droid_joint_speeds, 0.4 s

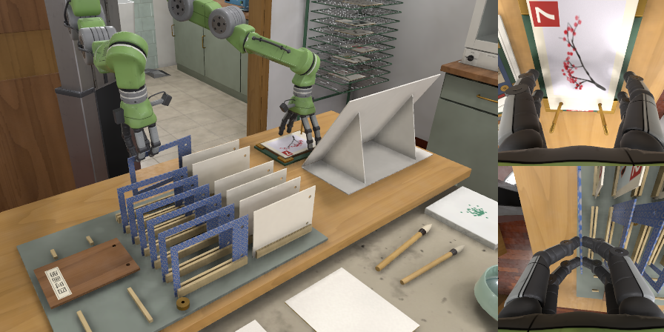R joints 39 -25 93 39 61 -145 47, 387 -421 162, -4 11 -99, 89 -45 -8, 0, tips 18 -6 146, 18 7 147, -18 6 146, -18 -7 146. L joints -10 36 29 15 30 -95 8, 640 92 35, 1 -2 -100, -86 51 -2, 126, tips 18 73 148, 18 -72 148, -18 -72 148, -18 72 148. Torso joints 813. Base. Camera 979 -1184 651, -33 81 -49, 92 39 2

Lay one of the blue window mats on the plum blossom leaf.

[-0.32, 0.08, -0.06, -0.09, 0.49, -0.28, 0.70, 1.00, 0.000, 0.000, 0.000, 0.000, 0.000, 0.000, 0.000, 0.000, 0.000, 0.000, 0.000, 0.000, 0.01, -1.30, 0.68, 1.33, 0.13, -0.19, -0.24, 0.00, 0.000, 0.000, 0.000, 0.000, -0.006, -0.004, 0.000, -0.006, -0.004, 0.000, 0.007, -0.003, 0.007, 0.000, 0.000, 0.000]
